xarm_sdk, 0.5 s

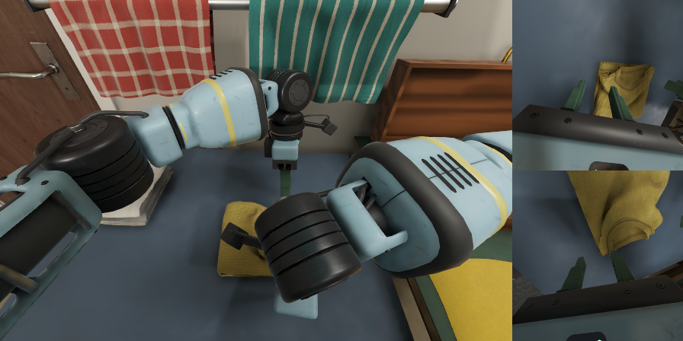R 352 -52 859, 23 -9 -97, 97 -9 24, 46. L 544 -48 860, -27 -8 -96, -96 14 25, 43. Base. Head 3 46. Camera 217 4 1241, 70 4 -72, 5 -100 0
right.set_servo_cartesian([351.9, -51.8, 859.0, 166.3, 4.0, 83.7])
right.set_gripper_position(355)
left.set_servo_cartesian([544.2, -48.4, 860.5, 165.2, -6.5, -96.3])
left.set_gripper_position(332)
base.move(0.0, 0.0, 0.0)
head.move(2.9, 45.7)

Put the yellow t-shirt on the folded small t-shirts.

right.set_servo_cartesian([358.8, -61.7, 857.2, 169.0, -0.7, 66.3])
right.set_gripper_position(353)
left.set_servo_cartesian([534.2, -58.6, 859.4, 166.2, -7.5, -113.5])
left.set_gripper_position(355)
